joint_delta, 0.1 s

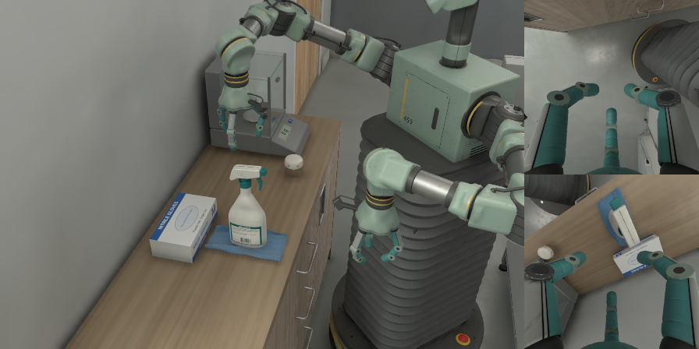R joints 120 28 -110 79 -99 109 -156, 555 -182 332, 0 0 -100, 98 -22 0, 83, tips 0 -50 146, 43 25 147, -43 25 146. L joints 99 50 -95 119 -119 109 -81, 429 233 200, 0 0 -100, -41 -91 0, 42, tips 0 29 146, 25 -15 146, -25 -15 146. Torso joints 327. Camera 1037 873 1047, -37 -72 -59, -88 47 -2

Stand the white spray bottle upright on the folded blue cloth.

R514540485519495506473501t500500500i500500500m499500500 L500500500500500500499501t500500500i500500500m500500500
